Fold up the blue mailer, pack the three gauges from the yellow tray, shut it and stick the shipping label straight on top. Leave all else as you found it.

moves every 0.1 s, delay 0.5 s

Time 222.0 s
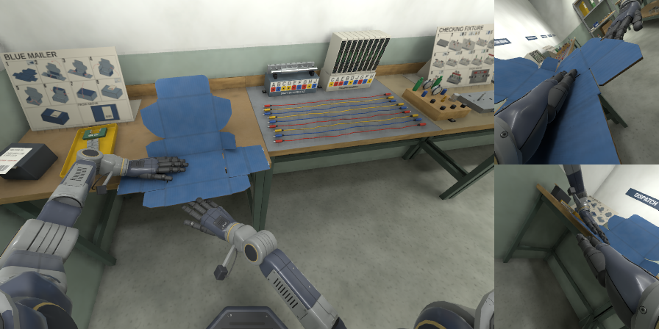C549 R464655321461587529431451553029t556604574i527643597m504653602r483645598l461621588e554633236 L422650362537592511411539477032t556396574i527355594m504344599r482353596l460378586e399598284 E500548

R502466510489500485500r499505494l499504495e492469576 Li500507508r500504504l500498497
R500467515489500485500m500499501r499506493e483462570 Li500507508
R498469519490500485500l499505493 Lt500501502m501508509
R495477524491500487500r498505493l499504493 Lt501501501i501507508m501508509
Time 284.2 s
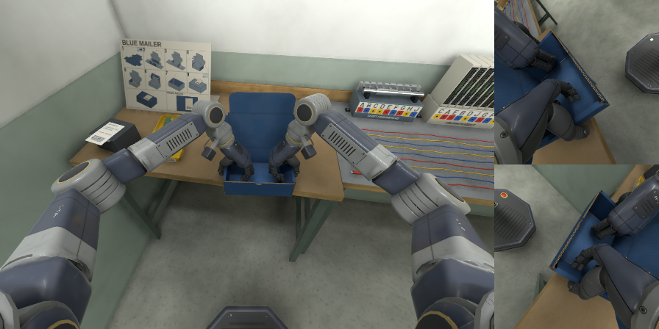C549 R532625351540592497409540507026t515529624i523569625m506571625r490540563l479539557e587585300 L487630355473596503404473509058t515492624i523420625m506418625r490459565l479460559e420581307 E500548

Rt501513496i499491498m499488496
R503499499t501514496i499490498m500487496r500501499e501495502
R503499500t501516495l501500499
R503498500
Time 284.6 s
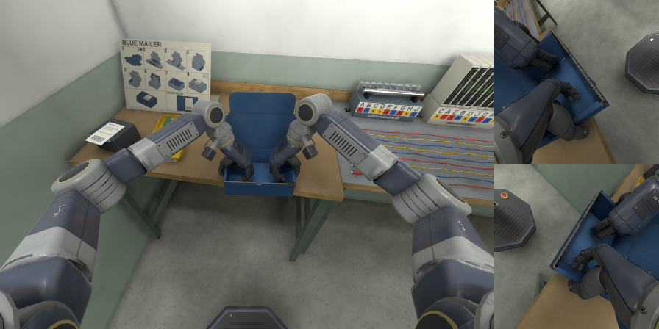C549 R533625350540592497409540507024t515530623i524568625m507571625r490541561l479540556e588585300 L487630354474596503404473509058t515491624i524420625m506417625r490459565l479460559e420581307 E500548

Rt501517494i498490497m499488496r500500499l500501499
R502498499t501518494i498488497m499486496
R502498499
R502498499t502518493i499488496m499487495r499501499
